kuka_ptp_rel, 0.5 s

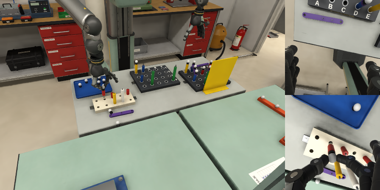R joints 92 54 -116 81 -66 9 7, 549 -405 963, -2 6 -100, -37 93 7, 11, tips 0 -15 143, 23 78 145, 0 14 145, -23 78 145. L joints 118 61 -130 126 -70 2 -120, 414 318 1053, 0 0 -100, 0 -100 0, 126, tips 0 76 145, 23 -74 147, 0 -74 147, -23 -74 147. Torso joints 871. Base. Camera 1276 -611 1540, -64 40 -65, 50 87 4

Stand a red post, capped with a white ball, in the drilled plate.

R: PTP_REL {A1 3.93, A2 0.74, A3 3.41, A4 9.06, A5 -5.72, A6 -1.54, A7 7.46}
R: GRIP(0.0)
L: PTP_REL {A1 0.01, A2 0.04, A3 -0.01, A4 -0.01, A5 0.00, A6 0.00, A7 -0.05}
